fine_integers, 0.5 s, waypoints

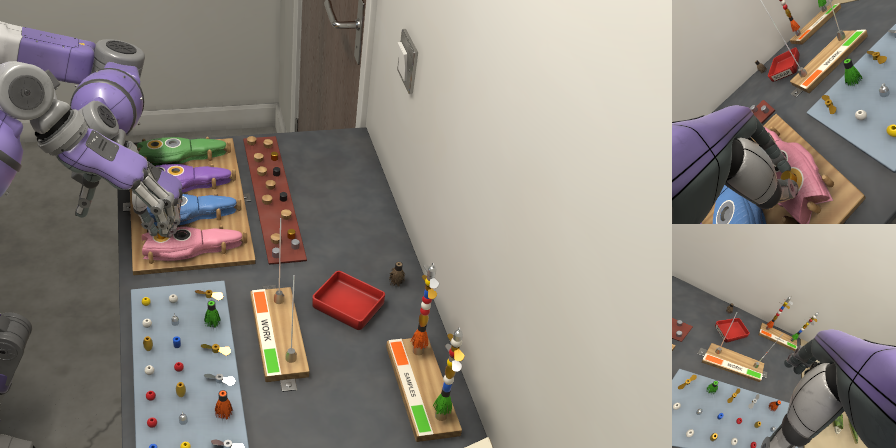R 521 -255 302, 0 0 -100, 100 0 0, 96, tips 15 -12 123, 21 106 124, 4 106 125, -13 107 122. L 499 -10 59, 0 0 -100, -100 0 0, 2, tips 15 -35 124, 16 -60 125, 7 -45 63, -10 -44 55. Base. Camera 828 -1165 1088, -2 76 -65, 100 7 6
52069,-25453,30199,22213,22206,8,9600,1494,-1205,12306,2111,10565,12424,395,10633,12532,-1255,10668,12163,49851,-988,5912,22199,-22168,6,226,1517,-3545,12414,1577,-6040,12533,687,-4502,6293,-992,-4367,5548,0,0,0

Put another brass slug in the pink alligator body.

52069,-25453,30198,22213,22206,8,9600,1492,-1200,12307,2112,10562,12425,393,10631,12533,-1256,10666,12164,49870,-984,5956,22196,-22172,8,742,1498,-3234,12432,1547,-6326,12543,685,-4517,6305,-990,-4373,5544,4,-13,-1
